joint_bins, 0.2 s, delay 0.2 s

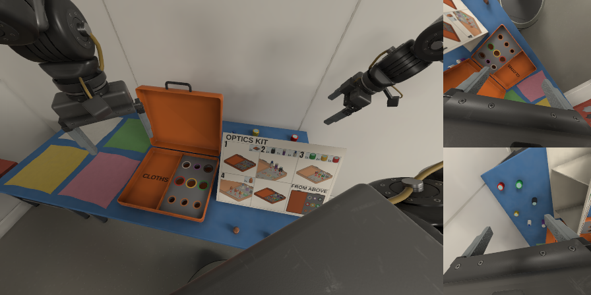R joints 49 101 -34 110 -76 10 63, 396 -603 327, 43 7 -90, -64 73 -24, 110. L joints 149 0 -134 107 -33 46 -163, 454 56 410, 0 0 -100, 0 100 0, 110. Torso joints 788. Base. Head -26 49. Camera 120 -35 681, 59 -29 -75, -43 -90 0

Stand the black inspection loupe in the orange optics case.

148 117 113 129 126 123 102 255 128 128 128 128 128 128 128 255 127 128 128 128 128 128
